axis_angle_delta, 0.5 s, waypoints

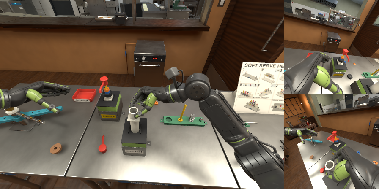R 371 96 1099, -51 57 -64, 78 63 -6, 17, tips 15 25 124, 15 68 125, 6 45 63, -10 43 56, -22 42 51. L 363 374 1116, 25 -73 -64, -95 -33 0, 96, tips 15 12 123, 21 -106 124, 4 -106 125, -13 -107 122, -28 -104 102. Base. Head 11 43. Camera 103 18 1436, 72 13 -68, 18 -98 0

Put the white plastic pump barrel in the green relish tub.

right position: -0.5 -0.1 -4.5; rotation: -0.56 0.83 0.05 0.6; gripper: 0.2; thumb: 0.1 1.4 -0.4; index: 0.3 -1.5 -0.4; middle: 0.0 0.0 0.0; ring: 0.0 -0.1 0.0; little: 0.1 0.0 0.0
left position: 0.0 0.0 -0.1; rotation: -0.28 0.08 0.96 0.9
base: 0.0 0.1 0.0
